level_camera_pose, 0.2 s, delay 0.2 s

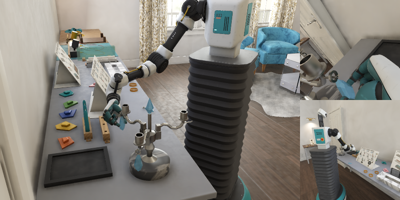R -126 552 1016, 64 42 -64, -71 1 -70, 11, tips 14 29 124, 15 65 126, 6 45 65, -10 42 57, -22 41 52. Base. Camera 697, 0 40 92, 100 0 0
R469638504564542436429501430011t500500500i500500500m500500500r500500500l500500500 B500500500

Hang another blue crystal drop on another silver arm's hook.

R470639503564542436429501430000t501508498i501491498r500501500
